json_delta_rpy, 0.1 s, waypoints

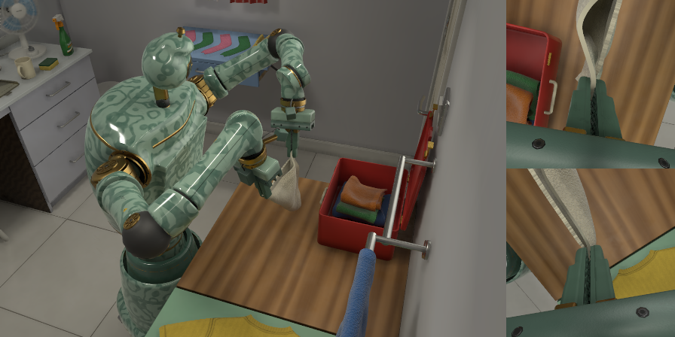R 471 -159 303, 14 21 -97, 92 -38 5, 3. L 482 45 283, 8 -28 -96, -100 2 -9, 3. Base. Camera 752 -948 1026, -29 74 -61, 94 34 -4

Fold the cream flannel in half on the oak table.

{"right": {"position": {"x": -4.5, "y": -0.7, "z": -12.4}, "rotation": {"roll": -1.8, "pitch": -2.1, "yaw": 13.3}, "grip": 0.01}, "left": {"position": {"x": -6.0, "y": 3.9, "z": 4.2}, "rotation": {"roll": 5.0, "pitch": -1.2, "yaw": 0.4}, "grip": 0.00}, "base": {"forward": -0.3, "left": 0.0, "turn_left": 0.0}}
